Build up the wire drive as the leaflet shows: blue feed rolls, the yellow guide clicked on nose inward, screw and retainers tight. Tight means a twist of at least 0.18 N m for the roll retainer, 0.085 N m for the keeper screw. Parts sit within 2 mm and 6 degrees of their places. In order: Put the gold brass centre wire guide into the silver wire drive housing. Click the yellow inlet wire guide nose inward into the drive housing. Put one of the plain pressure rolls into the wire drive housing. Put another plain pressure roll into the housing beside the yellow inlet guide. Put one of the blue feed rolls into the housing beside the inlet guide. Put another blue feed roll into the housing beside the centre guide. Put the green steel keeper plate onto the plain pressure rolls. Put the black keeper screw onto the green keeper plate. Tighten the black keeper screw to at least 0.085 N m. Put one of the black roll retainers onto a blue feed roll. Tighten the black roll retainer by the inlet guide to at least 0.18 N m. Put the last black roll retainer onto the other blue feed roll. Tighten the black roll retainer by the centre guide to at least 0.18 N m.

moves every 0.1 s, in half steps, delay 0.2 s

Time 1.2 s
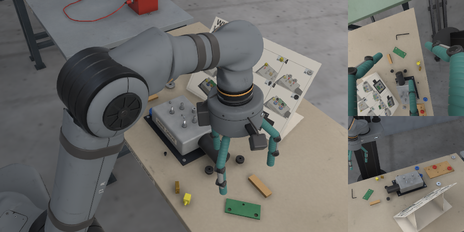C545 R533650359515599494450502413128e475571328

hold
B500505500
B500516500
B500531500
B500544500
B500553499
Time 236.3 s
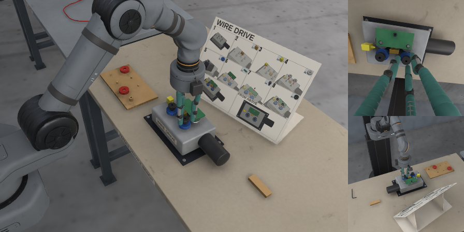C545 R509693442500600500600500508033e470588411

R500500502500394502500
R500500500500394502500
R500500498502392502500
R500500500502394502500
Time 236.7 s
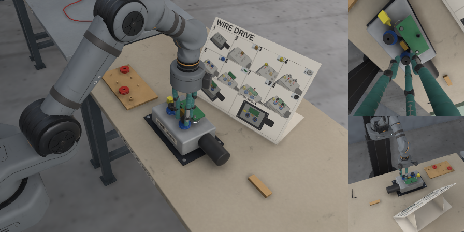C545 R509693442500600499563501578033e471589410

R500500500500394500500
R500500500500392500500
R500498500500394502500
R502498500500394502500
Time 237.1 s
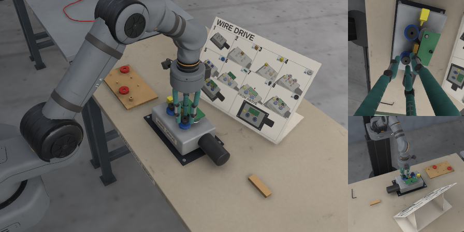C545 R509693442500600499486501599033e471589408

R502500500502392502500
R500502500500392502500
R498500500500392500500
R498500500500394500500
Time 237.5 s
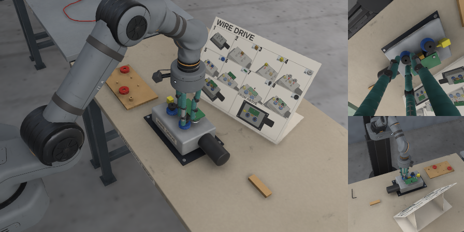C545 R510693442500600500425500566033e472590407

R500500500500394502500
R502500500500392502500
R502500500500392502500
R500500498500394500500
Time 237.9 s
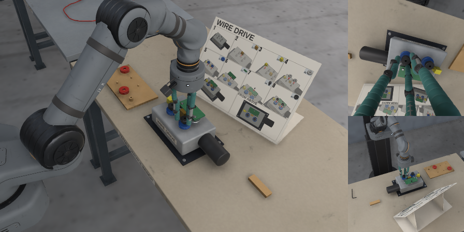C545 R509693442500600500402500481033e473591406

R498500500502394500500
R500500500500392502500
R500500500500392502500
R500500500500392500500
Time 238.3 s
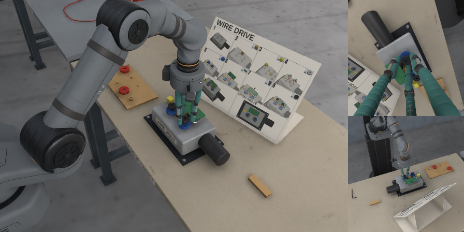C545 R509693442500600500447500415033e473591405

R500500500500400500500
R500500500500438500500
R500500500500478500500
hold
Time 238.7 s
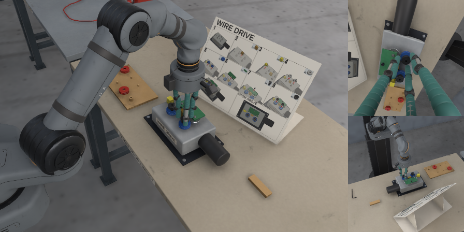C545 R509693442500600500511500401033e473592405

R500500500500500500484
hold
hold
hold
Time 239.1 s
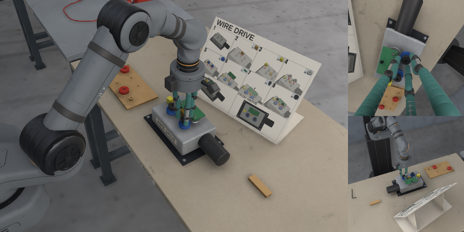C545 R509693442500600500513500401027e473592405

hold
hold
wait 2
R500500500500546500500
R500500500500590500500
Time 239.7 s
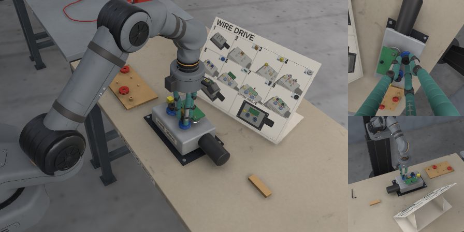C545 R509693442500600500513500401026e473592405

R500500500500606500500
R500500500500606500500
R500500500500606498500
R500500500500606498500e500502500
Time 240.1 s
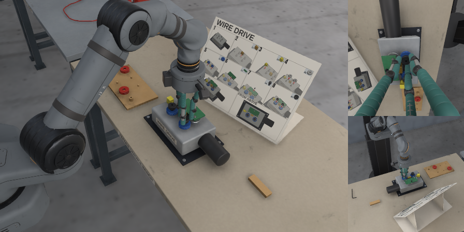C545 R509693442500600500451500413026e473591405

R500500500500608500500
R500500500500606500500
R500500502500606500500
R500500502500606500500
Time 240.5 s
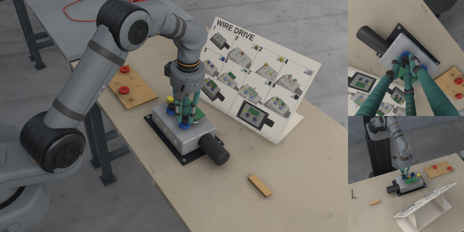C545 R509693442500600500403500475026e473591406

R500500500500606498500
R500500500498608498500
R500500502498608500500
R500500502500606500500
